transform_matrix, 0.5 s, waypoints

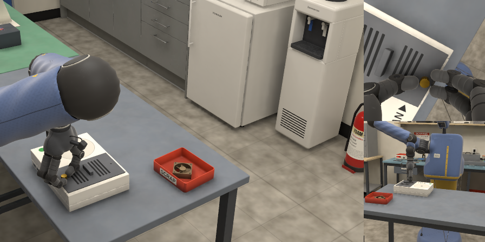R 546 -217 69, 0 -1 -100, -93 -36 0, 19, tips 0 -21 159, 15 20 160, -15 20 160. Camera 14 -1387 1020, 55 66 -51, 79 -62 5
matrix: 0.362 -0.932 -0.003 0.546 -0.932 -0.362 -0.005 -0.217 0.004 0.004 -1.000 0.069; gripper: 0.019; thumb: 0.000 -0.021 0.159; index: 0.015 0.020 0.160; middle: -0.015 0.020 0.160

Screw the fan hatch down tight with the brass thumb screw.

matrix: 0.968 -0.251 -0.007 0.546 -0.251 -0.968 -0.009 -0.216 -0.005 0.010 -1.000 0.069
